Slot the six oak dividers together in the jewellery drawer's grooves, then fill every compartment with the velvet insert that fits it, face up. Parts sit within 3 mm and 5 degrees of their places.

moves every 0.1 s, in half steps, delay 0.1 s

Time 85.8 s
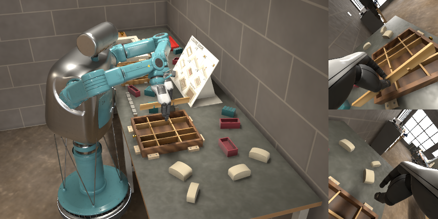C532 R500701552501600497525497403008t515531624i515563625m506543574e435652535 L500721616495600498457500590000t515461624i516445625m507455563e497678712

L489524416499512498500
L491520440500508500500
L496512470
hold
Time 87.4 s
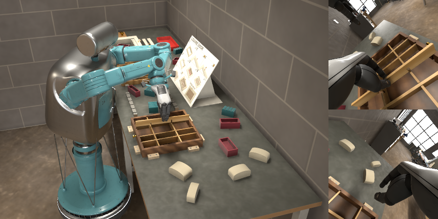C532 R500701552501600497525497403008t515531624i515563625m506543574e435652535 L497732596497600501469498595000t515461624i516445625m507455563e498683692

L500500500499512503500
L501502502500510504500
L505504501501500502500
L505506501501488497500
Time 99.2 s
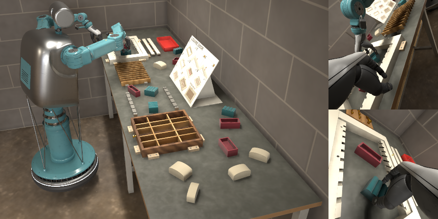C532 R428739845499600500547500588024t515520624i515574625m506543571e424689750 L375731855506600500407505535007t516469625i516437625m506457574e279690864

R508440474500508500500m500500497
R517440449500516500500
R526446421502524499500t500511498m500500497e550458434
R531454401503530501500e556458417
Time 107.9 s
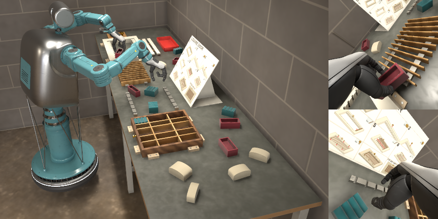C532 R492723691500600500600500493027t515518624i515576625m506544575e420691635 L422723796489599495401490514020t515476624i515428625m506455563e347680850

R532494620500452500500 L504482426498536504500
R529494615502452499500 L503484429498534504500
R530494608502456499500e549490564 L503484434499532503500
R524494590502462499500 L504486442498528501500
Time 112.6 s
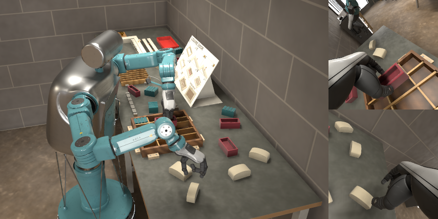C532 R526721485501600500595500470027t515518624i515576625m506544575e433689479 L501717572490599510475488596020t515476624i515428625m506455563e502680662

hold
R501546502 L502544503
R503582505 L504582507
R503568505 L503566505501502502500
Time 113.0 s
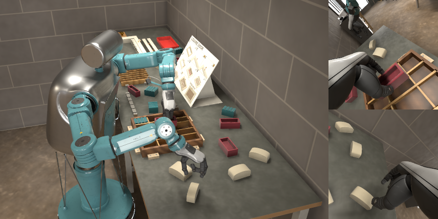C532 R526724485501600500595499470027t515518624i515576625m506544575e433690479 L501720573490599510474488596020t515476624i515428625m506455563e502682663

L500522500
R498500501500500500500
L500500500
hold
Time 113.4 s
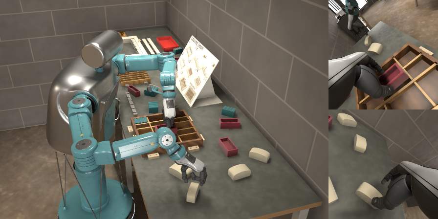C532 R527733486500600500595500470027t515518624i515576625m506544575e432692479 L501729574489599510475487596020t515476624i515428625m506455563e503687664

hold
hold
R501498502 L499498503
hold
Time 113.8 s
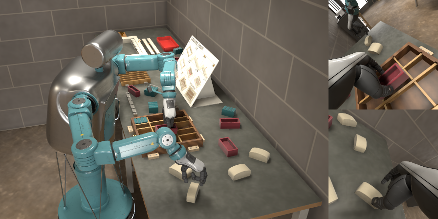C532 R527733486500600500595500470027t515518624i515576625m506544575e432692479 L502729574489599510475487596020t515476624i515428625m506455563e503687664

hold
hold
R497514499 L500504500
R496526500 L501510502
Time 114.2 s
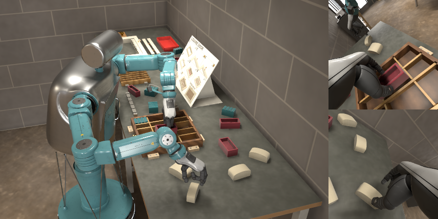C532 R527733486500600500595500470027t515518624i515576625m506544575e432692479 L502729574489599510475487596020t515476624i515428625m506455563e503687664

R496534500 L501514502498500501500
R498534501t500503500i500497500 L500516500
R500528500t500505500i500495500 L502512499
R500520500t500505500 L502508499499500498500
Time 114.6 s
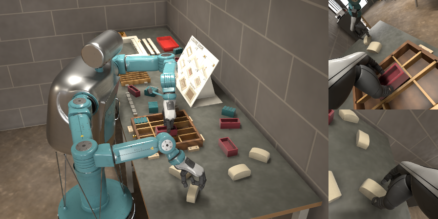C532 R526739486500600500595500470025t516519624i515575625m506544575e431694479 L502732574489599510475488596020t515476624i515428625m506455563e503688665

Rt500505500i500495500 L501506502493500492500
Rt500504500i500495500 L499508505488500486500
Rt500504500i500495500 L497510506487500485500
Rt499500500i500499500 L496514505489500488500t500492499i501508499e500504521
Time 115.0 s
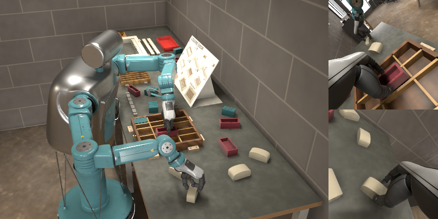C532 R526741486500600500595500470018t516524625i515569626m506544575e431695479 L502733574495600504475495597020t515476624i515428625m506455563e503690668

Rt500504499i500496499m500500499 L497518502t500497500i500503500
R501498502t500508498i500492498m500500497 L497518502t500501500i500499500
R502488511500496500500t501511497i501490497 L498512501500500500500i500499500
R503474521500490500500m500500497 Lt500502500i500498500
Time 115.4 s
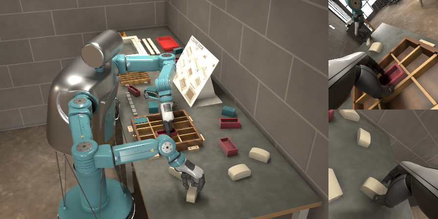C532 R526741486500600500595500470016t515525624i515568625m506544573e431695479 L501737575499600500475500597022t515478625i515427626m506455563e503691671

R508458537500480500500t501510498i502489498m500500497 Lt500502500i500498500
R509448552501472497500m500500497 Lt500506500i500495500m500501502
R512450565501466497500m500500497 Li500497500m500501505
R512458574501462497500e523484508 L499496498m500500506
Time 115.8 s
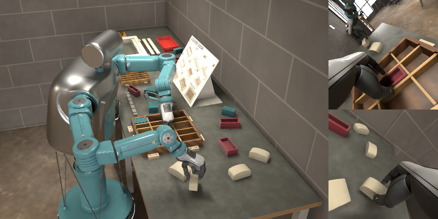C532 R528732495501600500599499486016t515525624i516568625m506544569e433693479 L501737575499600500475500597028t515482625i515423626m506455564e503691671

R513474578503460498500m500500497 L499472498m500500506
R513490578503460498500 L500448504m500500506
R510500577502460496500t501511498m500500497 L503456526500496500500m500501505
R510500577502458496500 L507480552500490500500
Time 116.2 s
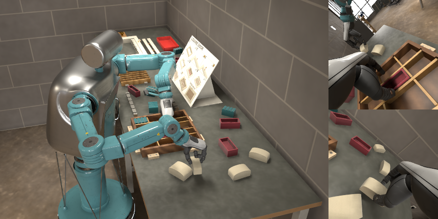C532 R531727512503600502599497515016t515525624i516568626m506544566e438691481 L501730575499600500474500597030t515484625i515422626m506456572e503689671

R508500578503458498500m500501498 L509492576500486500500
R505500578503460498500 L513492594500482500500t500502500i500498500e486492589
R503500577503460498500 L514488612500478500500t500508500i500492500e475488609
R503498577503460498500 L514486625500474500500t500510500i500490500e463494620
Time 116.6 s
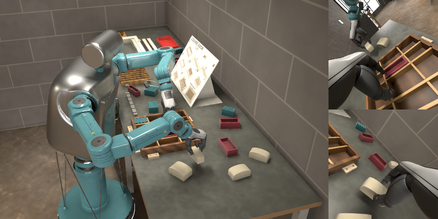C532 R532727528504600505590495544016t515525624i516568626m506545564e445693484 L504728593500600499463501593031t515485625i515421626m506456574e502687685

R501500578504460500500 L514486633501474502500e450496621
R498502577503460501500 L515488634503472501500e439498618
R494500577503460498500 L512486634503472501500e427498614
R492500578503460498500 L511486635501470502500e414500607
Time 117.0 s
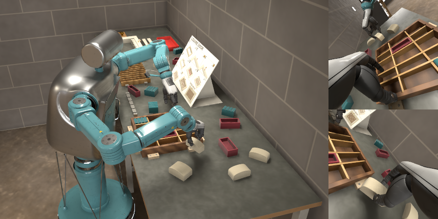C532 R532727545502600508573493568016t515525624i516568626m506545564e453694489 L507725620500600499446501584045t515494625i515412626m506456574e492686711

R492500578504460500500 L510486633501470502500
R490500579503460501500 L506486635503468501500
R488500579503460501500e543502538 L503486634503466501500
R485498578504460500500 L501486633500464500500
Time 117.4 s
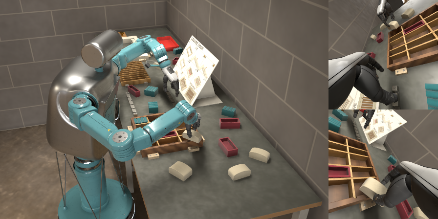C532 R530728562500599511550491586016t515525624i516568626m506545564e461696495 L509722649500600500428500569045t515495625i515412626m506456574e472687732

R482500577504460500500 L498488633500464500500
R483500579504460502500 L494488635503462501500
R481500580504460502500 L490490635503458501500
R479500579503460501500 L485494634501456502500
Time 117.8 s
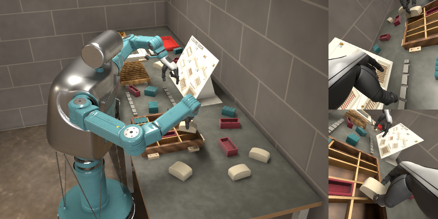C532 R527727579495599513522488597016t515525624i516568626m506545564e470697505 L508719677500600499412500547045t515495625i515412626m506456574e447690744

R476500578503460501500e538500561 L480498634500456500500e394518508
R478500577503460501500e536498567 L477502633502456499500e402520501
R478500575504462502500e534500571 L479506632502454499500e414518494
R480500569502466503500e527500567 L481512631501452502500e426512492
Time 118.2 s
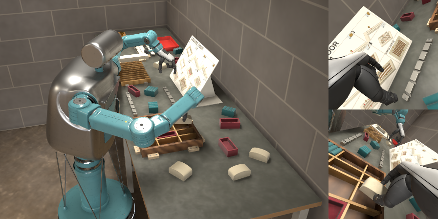C532 R522727596491599513493486599016t515525624i516568626m506545564e479697518 L504719706501600499401501516045t515495625i515412626m506456574e424694747

R484498553501474502500 L485516634501450502500e443506489
R489496536500482500500 L491520632503450501500e456504491
R495496519500490500500 L500520632502450499500e478502494
L509520631502448499500e495498499
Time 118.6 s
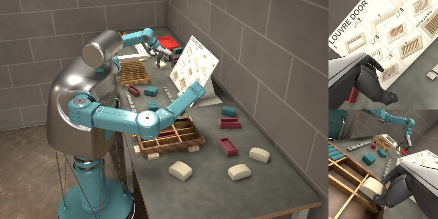C532 R519727606487599512476486596016t515525624i516568626m506545564e483697530 L501722734500600499402500480045t515495625i515412626m506456574e410696745

R500500500 L522522630502448499500e521492504
L534522628503450501500e540488509
L545520626503450501500e560490512
L553518624502452499500e578490511
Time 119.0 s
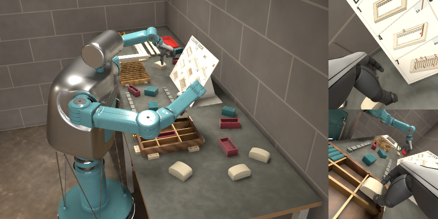C532 R519727606487599512475485596016t515525624i516568626m506545564e484697531 L506727762499600499416499445045t515495625i515412626m506456574e413695745

R500502500 L562518619502454499500
L568518613502454499500
L568514606503458498500
L565512597503462498500
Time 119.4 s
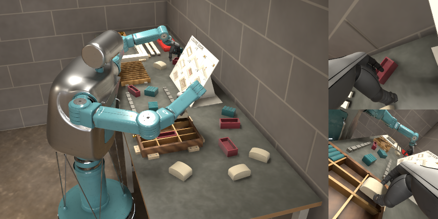C532 R519727606487599512475486596016t515525624i516568626m506545564e484697531 L518731787499600499440499420045t515495625i515412626m506456574e431693747

L556510574502470499500
L542506549502480499500
L524502525504490500500
hold
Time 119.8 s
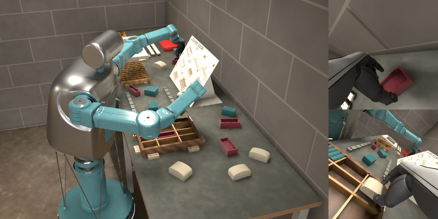C532 R519727606487599512475486596016t515525624i516568626m506545564e484697531 L527733802500600499456499410045t515495625i515412626m506456574e454692742

hold
hold
Rt502511497m500500499 L503500498
hold
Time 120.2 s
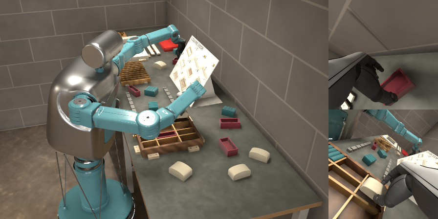C532 R519727606487599512475486596016t515525624i516568626m506545564e484697531 L528733802500600500456500410045t515495625i515412626m506456574e456692741

R500502500503500501500
R499506498504500502500
R499514498
R499522498
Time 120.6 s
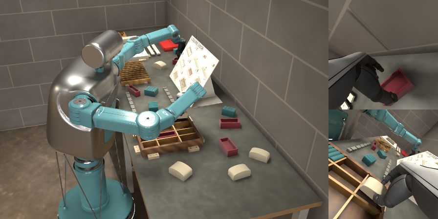C532 R518728606486598513475484596016t516526624i516568626m506545563e484698531 L528733802500600500456500410045t515495625i515412626m506456574e456692741

R500522500
R502514499
R501508502497500495500
R499506505488500486500
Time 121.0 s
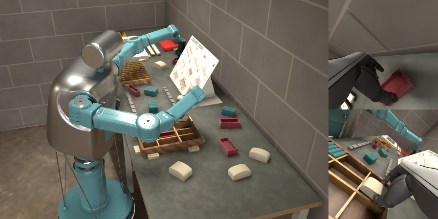C532 R519732606486598513475484596016t516526624i516568626m506545563e483700530 L528733802500600500456500410045t515495625i515412626m506456574e456692741

R497508506483502482500
R495510507486500483500
R496516505490500490500t500505499i500495499
R497524502t499500500i499500500
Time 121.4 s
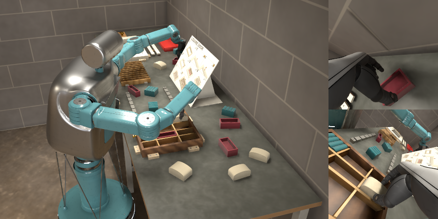C532 R518734607498600503474497597016t517525624i516568626m506545563e484698530 L528733802500600500456500410045t515495625i515412626m506456574e456692741

R497522502499500498500t500499500i500501500 L500500500
Rt500499500i500502500
Rt501498500i501502500
R500500500t501497500i501503500
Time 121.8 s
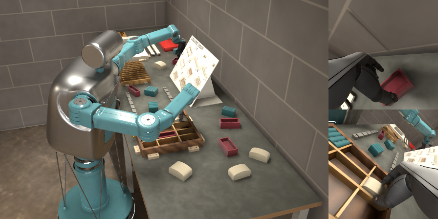C532 R518737607499600502474498597019t516524624i515570626m506545563e483699530 L528732802500600500456500410045t515495625i515412626m506456574e456692741

Rt500495500i500505500m500499504
Rt499497500m500499506
R500484500t499498500i499502500m500500506e500484500
R500456500t499499500m500500506
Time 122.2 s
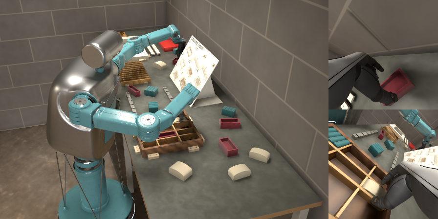C532 R518737607499600502474498597025t516520624i516575626m506544567e483699530 L528732802500600500456500410045t515495625i515412626m506456574e456692741

R508452491500508500500m500500506
R524474477500520500500
R543496462500534500500
R559502446500546500500
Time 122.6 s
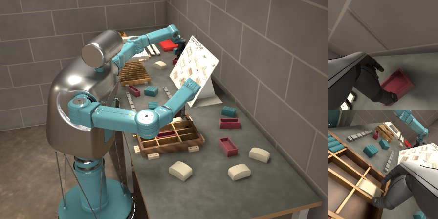C532 R521730604499600502484498599026t516519624i515575626m506544574e483695528 L528733802500600500456500410045t515495625i515412626m506456574e456691741

R567504436500554500500t500495500i500505499
R574504432499560498500t500489500i500510499e485488462
R577504430497562499500i500509500e488484470
R578504427497562499500e489486476
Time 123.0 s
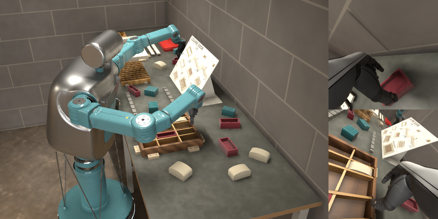C532 R536730590500600501524499597036t515512624i515582625m506544574e480694521 L528732802500600500456500410045t515495625i515412626m506456574e456692741

R576504428499562498500i500502500e492488482
R577504430499562498500e494488490
R577504430500562500500e500488500
R577504430500562500500
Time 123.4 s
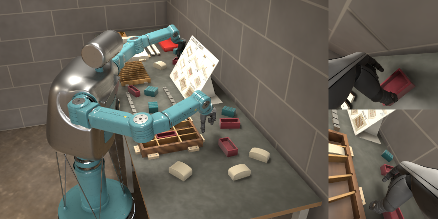C532 R552731575500600501565500576042t516508624i515585625m506544574e478691517 L528732802500600500456500410045t515495625i515412626m506456574e456692741

R574504432499560498500
R570504437497556499500
R560502447497548499500
R544502461499536498500
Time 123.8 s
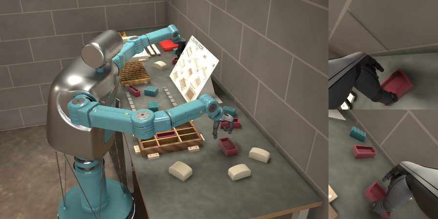C532 R567732560499600501591500542042t516508624i515585625m506544574e480689520 L528732802500600500456500410045t515495625i515412626m506456574e456692741

R527502475499522498500
hold
hold
hold
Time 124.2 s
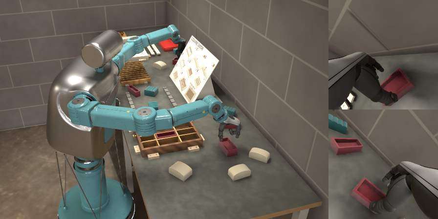C532 R572732556500600500596500530042t516508624i515585625m506544574e481689524 L528733802500600500456500410045t515495625i515412626m506456574e456692741

R500500500
R500502500 L500502500
R500514500 L494514501
R497528499 L490526503
R497536499 L493534504
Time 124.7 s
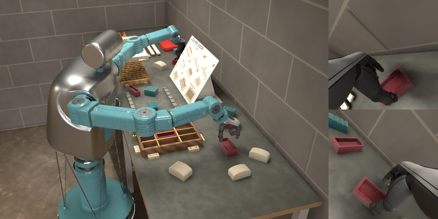C532 R572734556500600500595500530042t516508624i515585625m506544574e481689524 L528734802500600500456500410045t515495625i515412626m506456574e455692742

R500536500t499504500i500497500 L498536501497500499500t500499500i500502500
R500530500t499506500i500494500 L500530500t500497500i500504500
R500520500 L500520500
R500510500t500504500i500495500 Lt500497500i500504500
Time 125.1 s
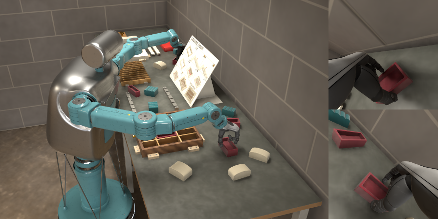C532 R572741556500600500595500530036t515512624i515581625m506544574e481693523 L527741802500600499456499410042t515493625i515415626m506456574e454693742

R500504500t500503500i500495500 Lt500497500i500504500
Rt500503500i500495500 Li500504500
Rt500499500i500499500 Lt500497500i500505500
Rt501503500i501497500 Lt500497500i500505500
R500498500t501508499i501493499m500500497 Lt500497500i501500500
